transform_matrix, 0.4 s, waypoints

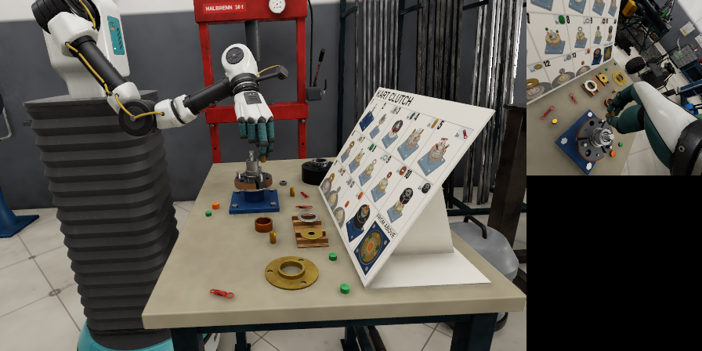R 515 -395 993, 0 0 -100, 29 -96 0, 3, tips 16 38 124, 23 56 125, 6 57 125, -10 43 56, -22 42 51. Base. Camera 518 -1126 1185, -1 95 -32, 100 -1 -5
matrix: 0.956 0.292 -0.003 0.515 0.292 -0.956 -0.005 -0.395 -0.005 0.004 -1.000 0.993; gripper: 0.003; thumb: 0.016 0.038 0.124; index: 0.023 0.056 0.125; middle: 0.006 0.057 0.125; ring: -0.010 0.043 0.056; little: -0.022 0.042 0.051
base: 0.000 0.000 0.000

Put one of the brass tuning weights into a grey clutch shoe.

matrix: 0.953 0.303 0.000 0.522 0.303 -0.953 -0.001 -0.375 0.000 0.001 -1.000 0.957; gripper: 0.000; thumb: 0.016 0.049 0.120; index: 0.022 0.052 0.123; middle: 0.006 0.051 0.122; ring: -0.011 0.044 0.056
